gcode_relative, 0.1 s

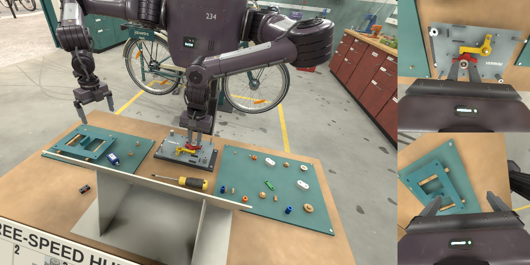R 350 -353 95, -1 0 -100, -94 34 1, 110. L 347 52 60, -1 0 -100, -1 -100 0, 22. Base. Camera 905 165 548, -78 -14 -61, -24 97 8

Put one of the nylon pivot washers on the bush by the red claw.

T2 G91 G1 X0.7 Y0.0 Z-1.5 A0.0 B0.0 C0.0 S12.6
